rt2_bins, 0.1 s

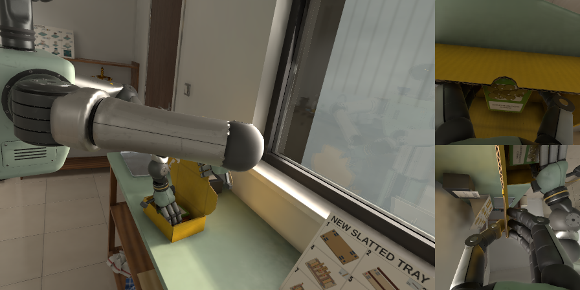R 606 -72 258, 0 82 -57, -100 0 0, 0, tips 0 -10 146, 23 8 147, 0 8 147, -23 8 147. L 504 2 23, 24 -4 -97, -1 100 -4, 100, tips 0 60 145, 23 -58 147, 0 -58 146, -23 -58 147. Base. Camera -19 -787 669, 65 69 -31, 75 -64 15

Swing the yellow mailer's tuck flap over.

0 128 128 128 128 128 128 255 128 133 124 128 125 127 128 125 127 128 125 127 128 128 128 128 128 128 51 128 128 128 128 128 128 128 128 128 128 128 128 128 128 128
